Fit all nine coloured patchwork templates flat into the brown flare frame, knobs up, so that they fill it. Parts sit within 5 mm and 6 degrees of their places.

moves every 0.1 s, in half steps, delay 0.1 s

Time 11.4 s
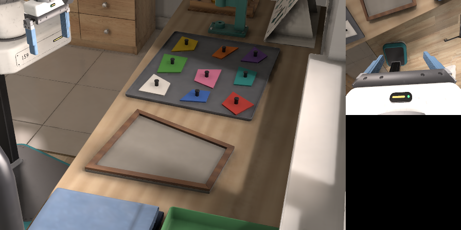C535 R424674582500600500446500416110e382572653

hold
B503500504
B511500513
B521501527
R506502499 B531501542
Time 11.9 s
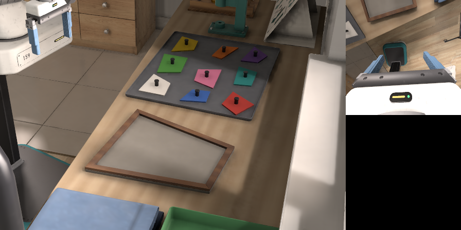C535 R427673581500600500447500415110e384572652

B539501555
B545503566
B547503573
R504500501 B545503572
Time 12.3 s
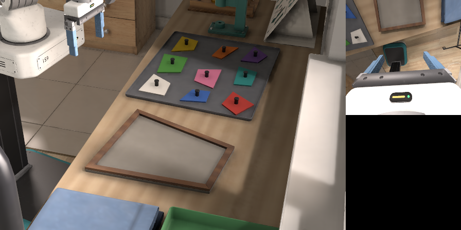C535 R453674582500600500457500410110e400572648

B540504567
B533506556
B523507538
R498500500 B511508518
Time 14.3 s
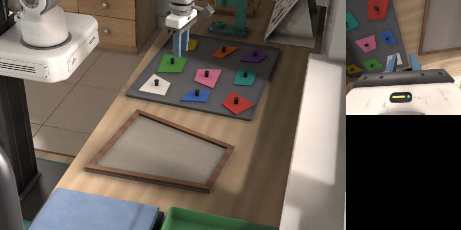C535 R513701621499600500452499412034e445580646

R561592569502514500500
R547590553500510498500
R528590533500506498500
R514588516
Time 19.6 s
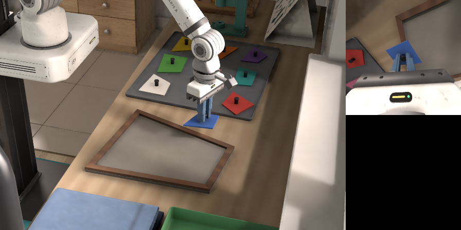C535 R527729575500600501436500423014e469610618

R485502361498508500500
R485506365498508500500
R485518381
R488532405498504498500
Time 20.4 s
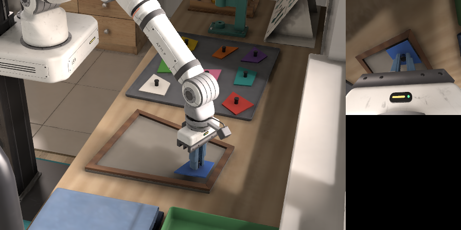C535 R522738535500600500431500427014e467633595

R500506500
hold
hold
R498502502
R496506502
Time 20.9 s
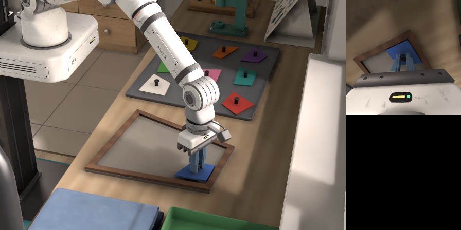C535 R522740535500600500431500427014e467635594

R498510500
R498510500
R500510500
R500508500
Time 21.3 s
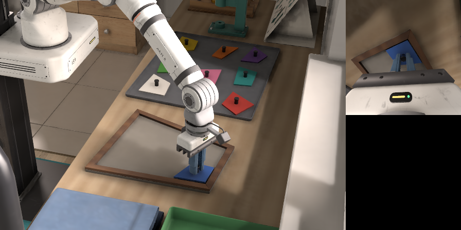C535 R522741535500600500431500427014e467635594

R500506498
R501504496
hold
hold
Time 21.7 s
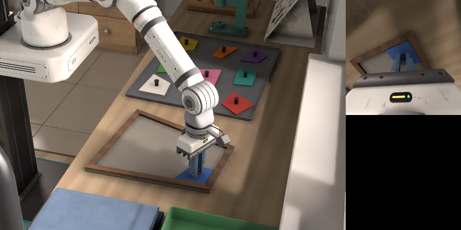C535 R522743535500600500431500427014e467637594

hold
R498500500500500500512
hold
hold
R500500500
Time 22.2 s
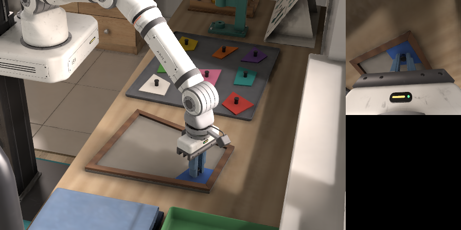C535 R522743535500600500431500427020e467637594

R500498500500500500508
R500494500
R500484502
R503464508
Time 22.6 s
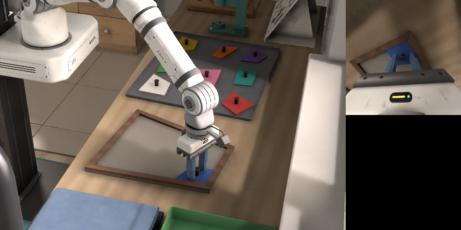C535 R522743535500600500431500427034e467637594

R506446519500502500500
R516440548500504500500
R524450580500508500500
R536468608500510500500
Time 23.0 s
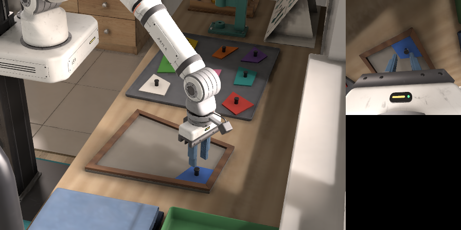C535 R523734539500600500430500428034e467629597

R541484624500512500500
R542496632502512500500
R543498636502512500500
R543500636502512500500
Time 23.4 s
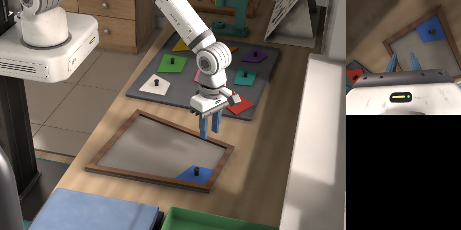C535 R532729563500600500425500434034e471618610

R543500636500512500500
R543500634500512500500
R543498634502512500500
R543498634502512500500
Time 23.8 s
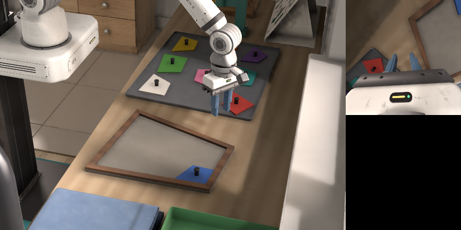C535 R541729591500600499419500441034e476613625

R545498634502512500500
R545500636500510500500
R543500634500510500500
R543500634502512500500
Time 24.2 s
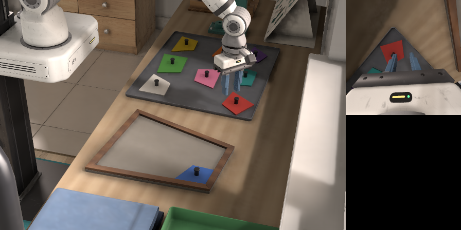C535 R551729618500600500415500448034e482612640

R543498634502512500500
R543500634502512500500
R542502632500512500500
R536512614500510500500
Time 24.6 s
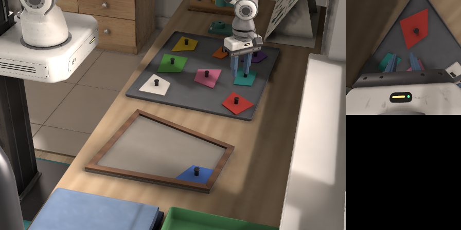C535 R561729646500600500410500455034e486615654

R530520593502508500500
R519530558502506498500
R510534531
R503526512
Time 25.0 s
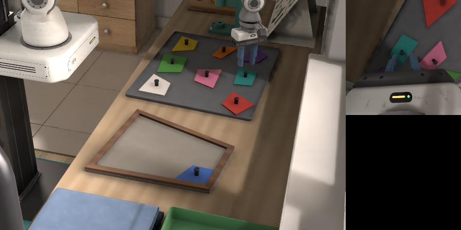C535 R567733665500600500408500461034e491621664

R500516502
hold
hold
R500500500
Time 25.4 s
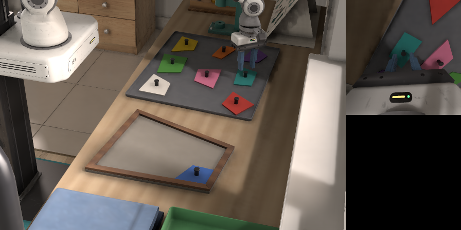C535 R568737667500600500408500461034e492624665

hold
hold
R500504500
R500512500
R500524500
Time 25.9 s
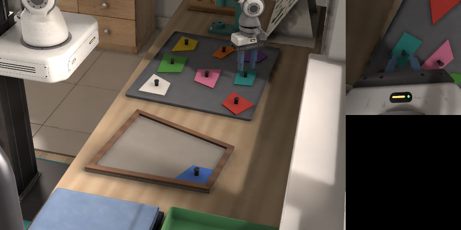C535 R568738667500600500408500461034e492624665

R500532498500500500494
R500530498
R500518500
R498508500
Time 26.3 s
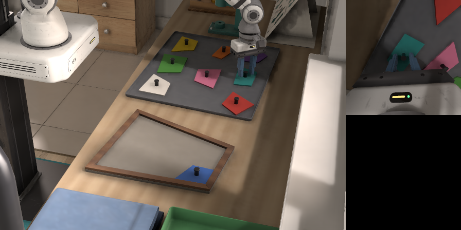C535 R568743666500600500408500461028e494628665

hold
R500500500
R500500500500500500472
hold
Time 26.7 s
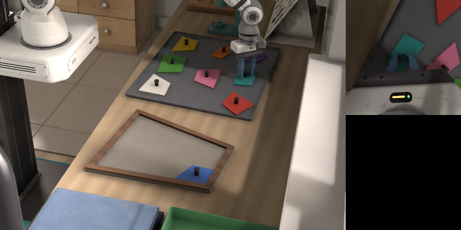C535 R568744666500600500408500461024e494628665

hold
hold
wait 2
R500492500
R500484498
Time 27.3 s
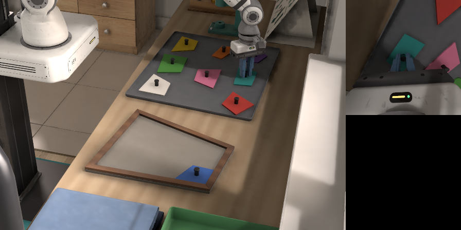C535 R568744666500600500408500461014e494628665

R497464488500496500500
R489446473500490500500
R479436442500480500500
R467442413500468500500
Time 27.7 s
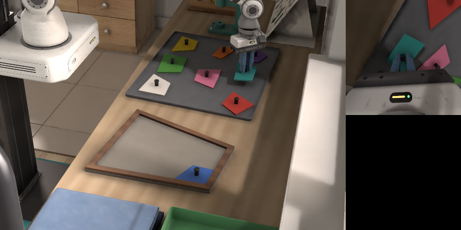C535 R566736663500600500410500457014e492623664

R460462388500460502500
R457480376500456502500
R454494371498454500500
R454498369498452500500
